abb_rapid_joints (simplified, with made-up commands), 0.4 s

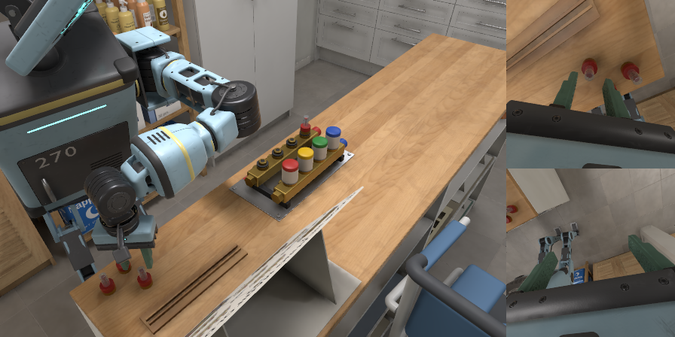R joints 39 132 6 117 -42 92 -157, 307 -394 345, 0 0 -100, 0 -100 0, 110. L joints 117 12 -96 100 -87 85 53, 428 -10 80, 0 1 -100, -56 -83 0, 40. Torso joints 440. Base. Camera 989 -93 763, -62 43 -65, 59 80 -3
T_ROB_R: MoveAbsJ [39.4,132.5,5.8,116.5,-42.4,91.7,-157.0], v10, fine, tool0;
T_ROB_R: g_MoveTo 110.0;
T_ROB_L: MoveAbsJ [116.9,12.1,-95.8,99.8,-86.9,84.8,53.0], v10, fine, tool0;
T_ROB_L: g_MoveTo 39.6;
Set_torso [440.0];
Set_base [0.0,0.0,0.0];

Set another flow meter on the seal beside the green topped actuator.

T_ROB_R: MoveAbsJ [39.3,132.5,5.8,116.5,-42.4,91.6,-157.0], v10, fine, tool0;
T_ROB_L: MoveAbsJ [116.0,12.0,-97.9,99.6,-88.1,82.7,53.6], v50, fine, tool0;
Set_base [-0.1,0.0,0.0];
